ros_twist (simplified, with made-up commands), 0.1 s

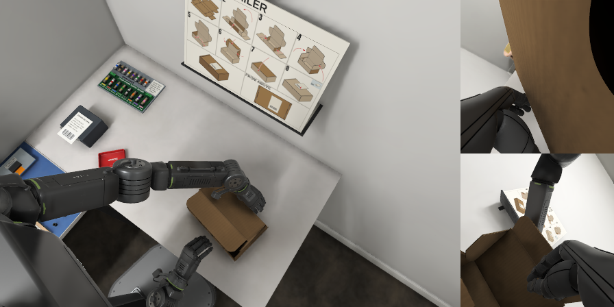R 328 -35 151, 87 0 -49, 47 31 83, 0, tips 13 38 105, 18 46 106, 3 42 105, -11 42 102, -23 44 92. L 530 -25 55, 10 18 -98, -7 98 17, 81, tips 13 13 102, 18 -92 103, 3 -92 104, -11 -92 101, -24 -90 84. Base. Camera 321 -158 1112, 26 27 -93, 72 -70 0

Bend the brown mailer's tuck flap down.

right_twist: {linear: {x: -0.055, y: 0.071, z: 0.014}, angular: {x: 0.99, y: 0.80, z: -0.08}}
right_gripper: {position: 0.000}
right_thumb: {thumb_x: 0.000, thumb_y: 0.000, thumb_z: 0.000}
right_index: {index_x: 0.000, index_y: 0.000, index_z: 0.000}
right_middle: {middle_x: 0.000, middle_y: 0.000, middle_z: 0.000}
right_ring: {ring_x: 0.000, ring_y: 0.000, ring_z: 0.000}
right_little: {little_x: 0.000, little_y: 0.000, little_z: 0.000}
left_twist: {linear: {x: 0.000, y: 0.000, z: 0.000}, angular: {x: 0.00, y: 0.00, z: 0.00}}
left_gripper: {position: 0.081}
left_thumb: {thumb_x: 0.000, thumb_y: 0.000, thumb_z: 0.000}
left_index: {index_x: 0.000, index_y: 0.000, index_z: 0.000}
left_middle: {middle_x: 0.000, middle_y: 0.000, middle_z: 0.000}
left_ring: {ring_x: 0.000, ring_y: 0.000, ring_z: 0.000}
left_little: {little_x: 0.000, little_y: 0.000, little_z: 0.000}
cmd_vel: {linear: {x: 0.000, y: 0.000}, angular: {z: 0.00}}
